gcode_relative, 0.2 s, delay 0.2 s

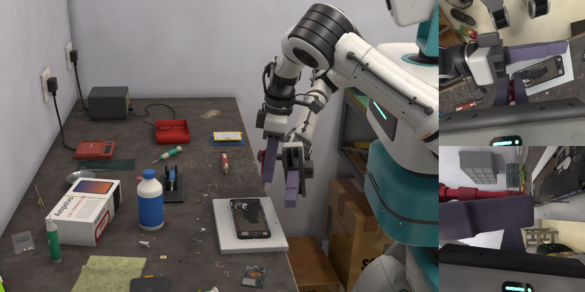R 311 -3 86, 15 99 -6, -16 -3 -99, 0. L 355 -120 88, 9 -1 -100, 13 99 0, 11. Base. Camera 432 973 646, 3 -91 -41, -100 -4 1

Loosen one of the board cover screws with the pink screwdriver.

T1 G91 G1 X0.0 Y0.0 Z0.0 A0.0 B0.0 C0.0 S0.2
T2 G91 G1 X1.2 Y1.4 Z-0.4 A-0.1 B0.1 C-22.4 S0.0
